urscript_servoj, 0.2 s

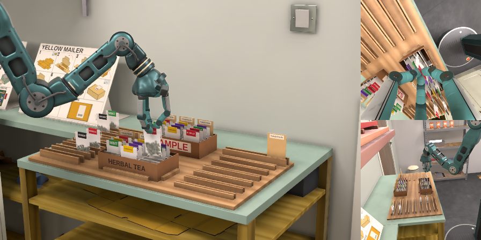R joints 40 16 112 -12 -88 -166, 389 -295 156, 1 -2 -100, -53 85 -2, 0, tips 0 -8 152, 9 5 152, -6 3 152. Torso joints 718. Base. Camera -853 -1279 614, 78 56 -27, 58 -82 -1
servoj([0.7035, 0.2736, 1.9513, -0.2096, -1.5297, -2.9013])
rq_move(255)
set_thumb([0.000, -0.008, 0.152])
set_index([0.009, 0.005, 0.152])
set_middle([-0.006, 0.003, 0.152])
set_torso([0.718])
set_base([0.000, 0.000, 0.0000])

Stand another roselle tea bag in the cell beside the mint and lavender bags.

servoj([0.7082, 0.2731, 1.9484, -0.2004, -1.5277, -2.8992])
set_thumb([0.000, 0.000, 0.148])
set_index([-0.002, -0.001, 0.146])
set_middle([0.006, -0.003, 0.146])
set_base([0.000, 0.000, -0.0001])
